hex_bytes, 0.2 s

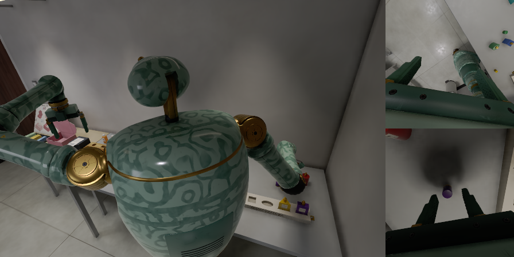R 430 838 839, -2 100 0, -34 0 -94, 49. L -572 395 753, 0 100 0, 95 0 31, 110. Base. Camera 899, -4 49 87, 100 8 0

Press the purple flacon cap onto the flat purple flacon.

7F27E082C8008008008EE800800800800800800000800800800
